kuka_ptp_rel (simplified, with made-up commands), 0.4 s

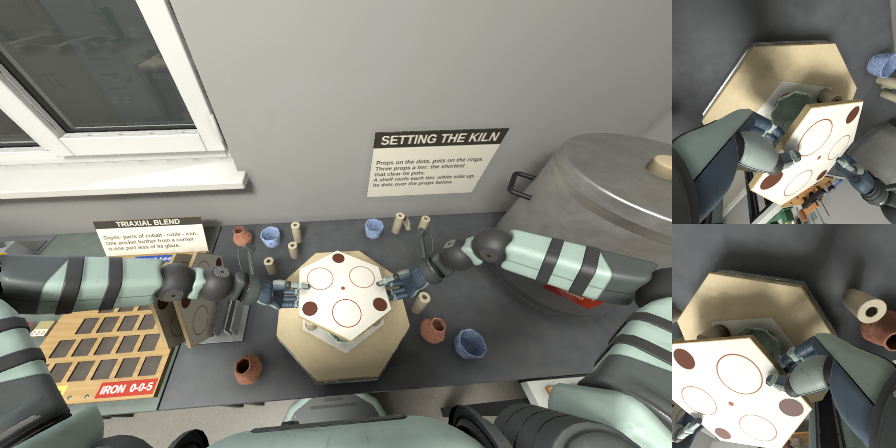R joints 102 67 60 118 40 -25 55, 387 -143 150, -5 98 -18, -6 -19 -98, 5, tips 14 29 105, 19 46 106, 4 46 105, -11 46 103. L joints 117 48 29 127 -2 -12 70, 382 51 173, 4 -100 0, -1 0 100, 10, tips 13 -29 104, 16 -52 105, 3 -51 105, -11 -48 103. Torso joints 727. Base. Head -4 49. Camera 133 -6 698, 66 -5 -75, -7 -100 0

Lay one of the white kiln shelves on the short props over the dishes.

R: PTP_REL {A1 -2.07, A2 0.58, A3 2.79, A4 3.59, A5 2.63, A6 7.76, A7 0.79}
R: GRIP(0.0)
L: PTP_REL {A1 3.50, A2 -7.03, A3 -0.14, A4 -0.51, A5 7.35, A6 2.14, A7 4.26}
L: GRIP(23.0)
L: SET_thumb({thumb_x 0.0, thumb_y 3.8, thumb_z -0.1})
L: SET_index({index_x 1.2, index_y -7.5, index_z -0.5})
L: SET_middle({middle_x -0.1, middle_y -6.8, middle_z -0.4})
L: SET_ring({ring_x 0.8, ring_y -11.3, ring_z -1.4})
SET_torso({t1 1.3})
